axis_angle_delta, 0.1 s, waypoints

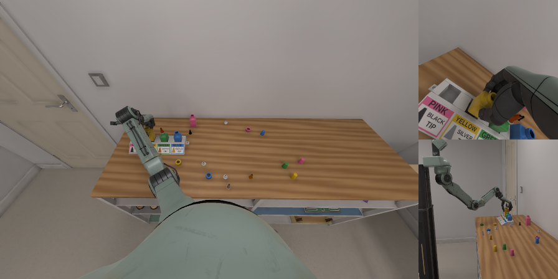R 674 436 117, 0 0 -100, 100 7 0, 37, tips 19 26 149, 32 83 150, 8 83 150, -14 51 67. Base. Head 5 50. Camera 107 7 758, 64 5 -77, 8 -100 0

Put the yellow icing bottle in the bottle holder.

position: 0.0 0.0 -0.8; rotation: 0.32 -0.18 -0.93 0.5; gripper: 2.3; thumb: 0.4 3.7 -1.2; index: -0.2 -2.0 -0.6; middle: -0.1 -1.8 -0.7; ring: 0.0 -0.1 0.1
head: 0.1 0.0
